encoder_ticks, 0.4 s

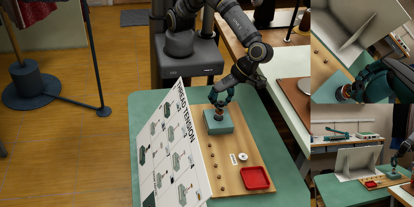R joints -17 35 6 80 -37 84 123, 513 68 120, 0 1 -100, -1 -100 -1, 18, tips 13 22 105, 20 53 106, 5 54 105. Torso joints 492. Base. Camera 1277 -230 840, -74 7 -67, 11 99 -2
1857,2446,2118,2956,1628,2998,3448,18,13,22,105,20,53,106,5,54,105,492,0,0,2048

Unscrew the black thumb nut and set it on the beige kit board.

1969,2210,2172,3308,1488,2487,2971,2,15,40,99,19,45,103,5,48,102,492,0,0,2048
